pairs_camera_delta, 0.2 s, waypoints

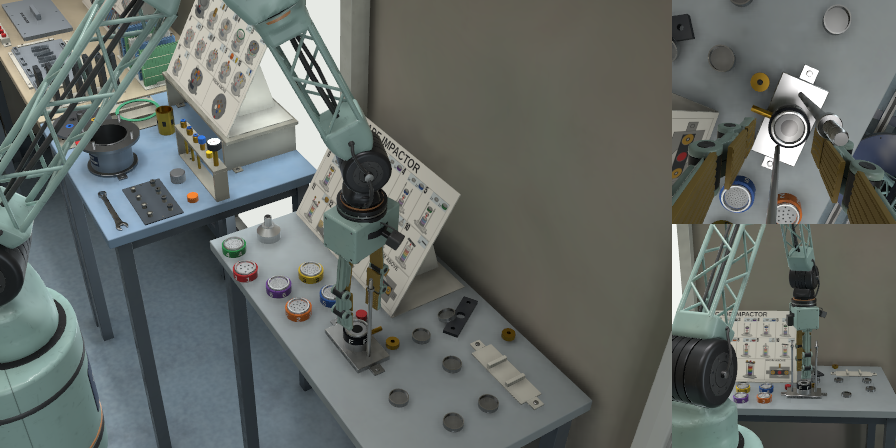R 46 161 1586, 0 79 61, -70 44 -57, 67. Camera 2047, 0 -79 -61

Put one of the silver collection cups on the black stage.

position x=+15 y=-23 z=+8 grip=-17
